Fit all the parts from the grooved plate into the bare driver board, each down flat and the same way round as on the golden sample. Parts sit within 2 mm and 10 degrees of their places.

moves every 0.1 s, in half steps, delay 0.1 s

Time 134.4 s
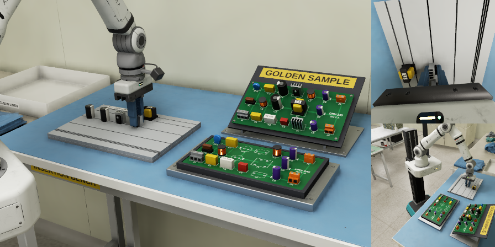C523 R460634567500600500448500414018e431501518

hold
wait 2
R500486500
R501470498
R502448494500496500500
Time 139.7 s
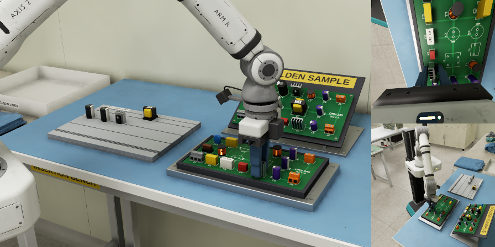C523 R533630484500600500552500585027e469505469

hold
R500492500
R500480500
R499462502
R495444503
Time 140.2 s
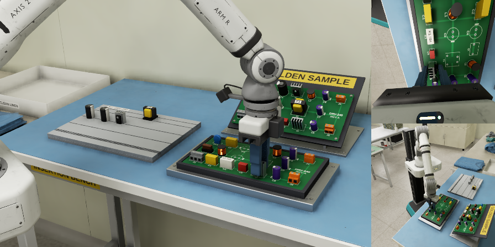C523 R533628484500600500552500585026e469504469

R479440519
R457448547
R437466568500498500500
R428486576
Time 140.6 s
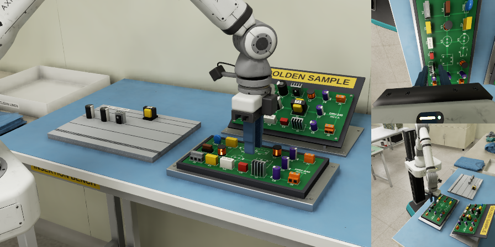C523 R528617489500600500553500585026e461496471

R426498579
R426502579
R426504579
R426502579
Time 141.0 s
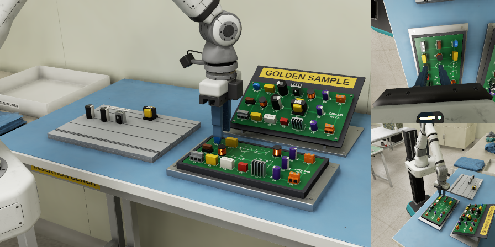C523 R512615506500600500552500586026e452491479

R426504579
R426504579
R426502579500498500503
R425502581
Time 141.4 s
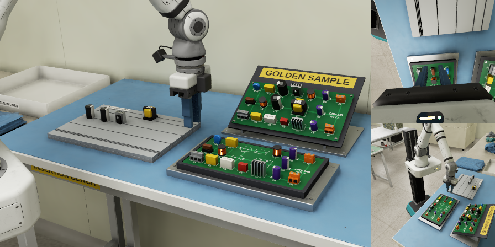C523 R496616523500600500552500586026e445489487

R425504581
R426504579
R427504577
R426504579
